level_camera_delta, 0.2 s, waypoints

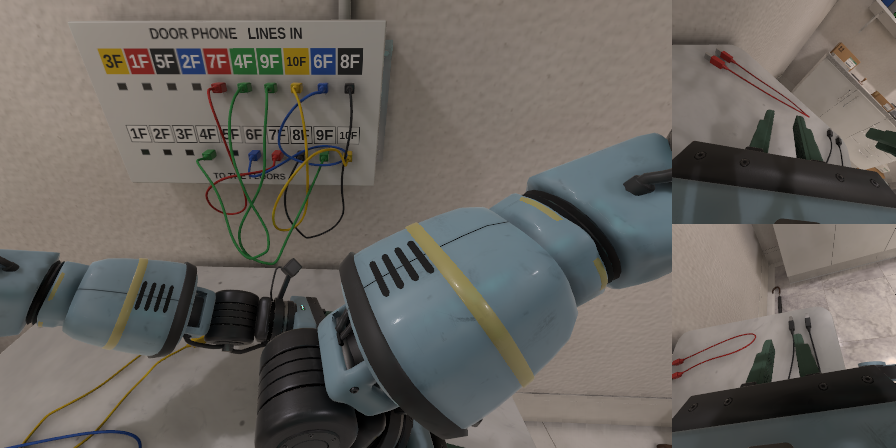R 136 349 140, 77 63 12, 8 9 -99, 28. L 44 392 318, 95 27 14, 24 -40 -88, 28. Base. Head 2 31. Camera 1206, 0 51 86, 100 0 0

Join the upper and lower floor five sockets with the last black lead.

R504527477495511490500 L526504490512506509500 B500500500
